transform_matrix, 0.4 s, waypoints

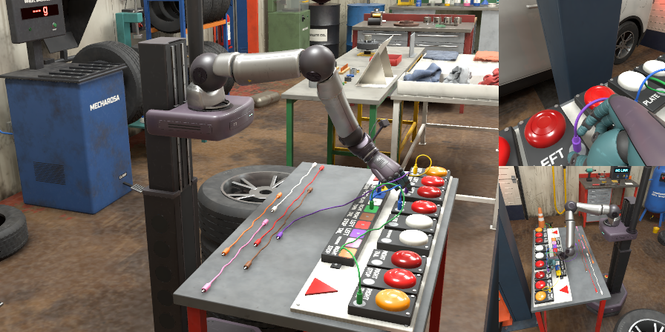R 633 200 66, 47 40 -79, 64 -77 0, 13, tips 15 27 124, 15 67 125, 6 44 72, -10 40 65, -22 39 57. Base. Camera 876 -1640 764, -37 87 -33, 92 38 -2
matrix: 0.603 0.644 0.471 0.633 0.507 -0.765 0.397 0.200 0.616 -0.001 -0.788 0.066; gripper: 0.013; thumb: 0.015 0.027 0.124; index: 0.015 0.067 0.125; middle: 0.006 0.044 0.072; ring: -0.010 0.040 0.065; little: -0.022 0.039 0.057
base: 0.000 0.000 0.000

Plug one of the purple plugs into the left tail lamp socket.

matrix: 0.603 0.644 0.471 0.634 0.505 -0.765 0.399 0.200 0.617 -0.003 -0.787 0.076; gripper: 0.012; thumb: 0.015 0.028 0.124; index: 0.015 0.066 0.125; middle: 0.006 0.044 0.074; ring: -0.010 0.041 0.066; little: -0.022 0.039 0.058
